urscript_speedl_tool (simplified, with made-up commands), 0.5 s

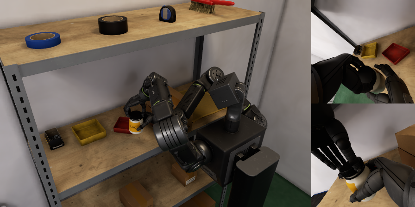R -92 697 944, -88 35 -32, -34 0 94, 76, tips 13 -5 104, 18 83 106, 3 84 105, -10 84 102, -24 84 88. L -88 643 945, 0 100 0, 97 0 -23, 48, tips 12 -11 104, 18 -71 105, 3 -71 105, -11 -65 102, -23 -66 92. Camera 853, 0 53 85, 100 0 0

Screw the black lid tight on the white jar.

right: speedl(in_tool([0.000, 0.000, 0.000, 0.00, 0.00, 0.00]), a=5)
right: rq_move(113)
right: set_thumb([0.001, 0.035, 0.000])
right: set_index([0.000, -0.018, 0.000])
right: set_middle([0.000, -0.010, -0.002])
right: set_ring([0.000, -0.013, 0.000])
right: set_little([0.002, -0.012, 0.003])
left: speedl(in_tool([-0.001, 0.000, 0.000, -0.01, 0.00, 0.75]), a=5)
left: rq_move(152)
left: set_thumb([0.000, 0.000, 0.000])
left: set_index([0.000, 0.000, 0.000])
left: set_middle([0.000, 0.000, 0.000])
left: set_ring([0.000, 0.000, 0.000])
left: set_little([0.000, 0.000, 0.000])
